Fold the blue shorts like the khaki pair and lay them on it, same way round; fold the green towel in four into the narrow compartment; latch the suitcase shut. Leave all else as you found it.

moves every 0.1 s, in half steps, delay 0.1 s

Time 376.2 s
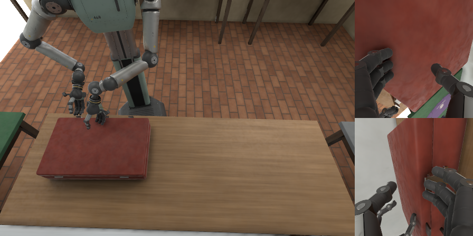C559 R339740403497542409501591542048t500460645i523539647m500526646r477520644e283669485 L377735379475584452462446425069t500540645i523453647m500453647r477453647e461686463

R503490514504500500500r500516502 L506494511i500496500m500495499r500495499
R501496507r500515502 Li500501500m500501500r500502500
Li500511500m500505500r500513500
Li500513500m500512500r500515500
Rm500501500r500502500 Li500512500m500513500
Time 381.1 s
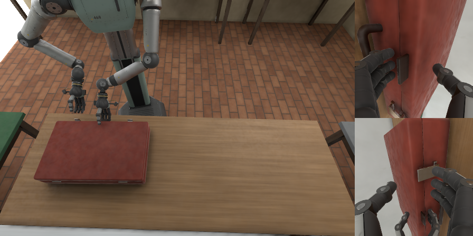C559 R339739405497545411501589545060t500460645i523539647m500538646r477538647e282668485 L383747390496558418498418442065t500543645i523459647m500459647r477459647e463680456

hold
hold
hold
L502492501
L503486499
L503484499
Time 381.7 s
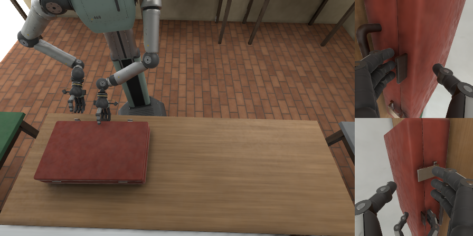C559 R339739405497545411501589545060t500460645i523539647m500538646r477538647e282668485 L383746390496557418498418443065t500543645i523459647m500459647r477459647e463680456

L502486501
L502488501
L502488501
L501490503
L499490502
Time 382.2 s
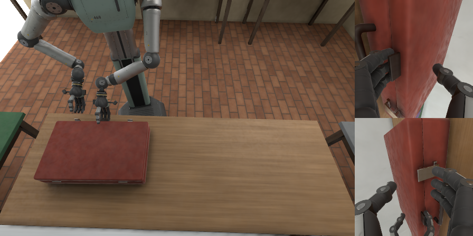C559 R339739405497545411501589545060t500460645i523539647m500538646r477538647e282668485 L383743389497558418498418442066t500543645i523458647m500459647r477458647e465679454

hold
L501494503500500500500
Li500502500r500502500
hold
Lm500502499r500503499
L501492503i500503500m500503499
L501490503
L500488504r500504500
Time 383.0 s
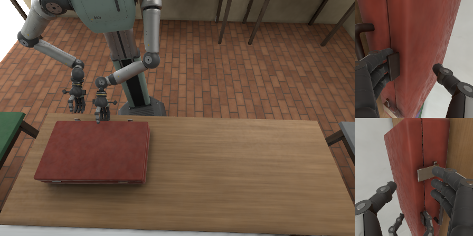C559 R339739405497545411501589545060t500460645i523539647m500538646r477538647e282668485 L383742389497557418498418443068t500543645i523457647m500457647r477457647e465678454

L500486504i500505500m500505500
Li500506499r500506500
Li500507499m500507500r500507499
Li500508499m500508500r500508499
Li500509499m500509499r500509499
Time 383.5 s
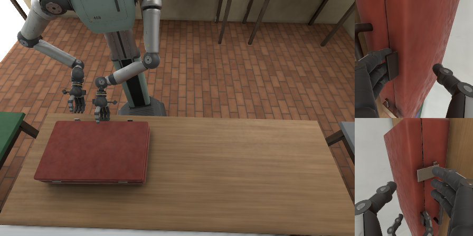C559 R339739405497545411501589545060t500460645i523539647m500538646r477538647e282668485 L383742389497557418498418443069t500543645i523456646m500456647r477456646e465678453

Rt500498500i500501500m500502500r500502500 Li500509499r500509499
Ri500502500m500503500r500503500 L500500504i500510499m500509499r500509499
R502494505i500501500m500502500r500502500 L501510507m500509500r500510500
R501492507503500499500t500496500i500504500m500504500r500504500 L501516509m500509500
R501492509504500500500t500498500i500501500m500501500r500501500 L502520512t500502500i500505500m500505500r500505500
R501490509506500500500t500495500i500504500m500504500r500504500 L504518521
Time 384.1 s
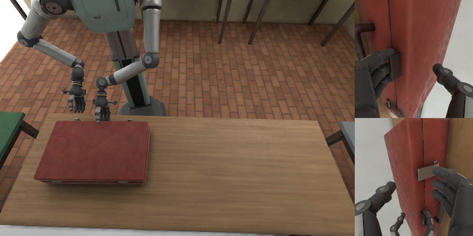C559 R340738406497546411502589546064t500459645i523540647m500540646r477540647e281667485 L383744389496557418498418443063t500543645i523462646m500462646r477462646e464679454

R500490511508500501500t500498500i500501500m500501500r500501500 L505512535t500499500i500498501m500498500r500498500
R502488512509500499500t500495500i500505500m500505500r500505500 L510502545503500499500t500502500i500492501m500492501r500492501
R503486514509500499500t500499500i500502500m500502500r500502500 L514492551504500500500t500499500i500496501m500495501r500495501
R503486514509500499500t500496500i500505500m500505500r500505500 L526482554504500500500t500503500i500494500m500494500r500493500
R501488513509500499500t500498500i500501500m500501500r500501500 L535474551504500500500t500501500i500498500m500498500r500498500
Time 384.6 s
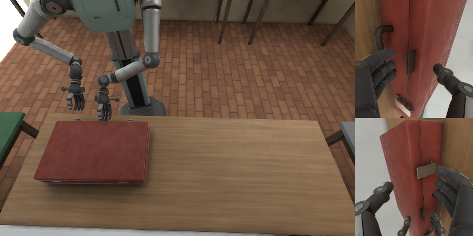C559 R339736408497552415502585552072t500454645i523544647m500544647r477544647e279663484 L384746399496559419498419441067t500544645i523459647m500459647r477459647e465679454

R500488511509500499500t500495500i500504500m500504500r500504500 L551466545504500500500t500504500i500495500m500495500r500495500
R501488509508500501500t500498500i500501500m500501500r500501500 L567462536504498500500t500501500i500498500m500498500r500499500
R501488507508500501500t500495500i500504500m500505500r500505500 L578462525504498500500t500505500i500495500m500496500r500496500
R501488507509500499500t500499500i500501500m500501500r500501500 L586464518504500500500t500502500i500498500m500499500r500499500e559454472
R500488504507500499500t500496500i500504500m500504500r500504500 L588470512504500500500t500505500i500495500m500495500r500495500
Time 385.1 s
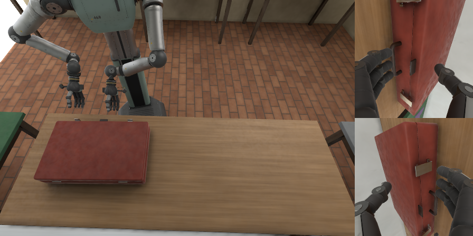C559 R339733411497559420502580559079t500451645i523547647m500548647r477548647e276659483 L399737409496562422498422438073t500546645i523455647m500455647r477455647e477668445

R500488504506500500500t500499500i500501500m500501500r500501500 L583476508t500502500i500499500m500498500r500498500
R501490503t500496500i500505500m500504500r500504500 L576480503t500505500i500496500m500495500r500495500
R500492500504500500500t500493500i500507500m500507500r500507500 L564484502501500498500t500502500i500499500m500499500r500499500
Rt500490500i500510500m500510500r500510500 L545488501t500505500i500495500m500496500r500496500
Rt500491500 L530490499t500507500i500493500m500493500r500493500
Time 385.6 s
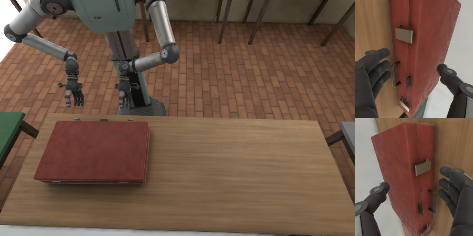C559 R339731411497564423502577564091t500445645i523554647m500554647r477554647e274655480 L421731411497565424497424435083t500551645i523451647m500451647r477451647e496657443

Lt500510500i500490500m500490500r500490500
Lt500509500i500492500m500491500r500491500
L501498503m500495499
hold
hold
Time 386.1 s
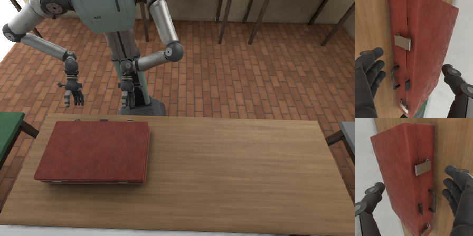C559 R339731411497564424502576564104t500438645i523560647m500560647r477560647e273655480 L423730411497565424497424435103t500561645i523441647m500440647r477440647e497656443

hold
R504496502
hold
hold
hold
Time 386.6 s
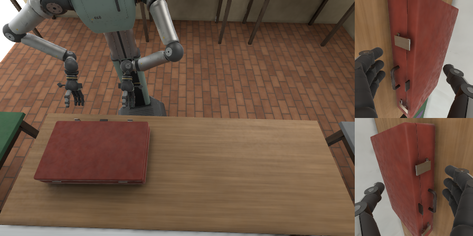C559 R339731411497564424502576564104t500438645i523560647m500560647r477560647e274655480 L423730411497565424497424435104t500562645i523440647m500440646r477440647e497656443

hold
hold
hold
hold
hold
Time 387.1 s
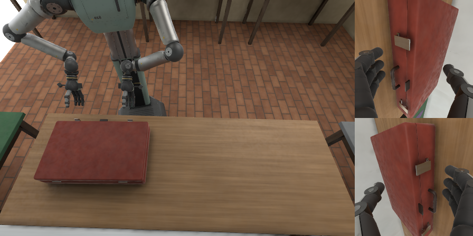C559 R339731411497564424502577564104t500438645i523560647m500560647r477560647e274655480 L423730411497565424497424435104t500562645i523440647m500440646r477440647e497656443

done
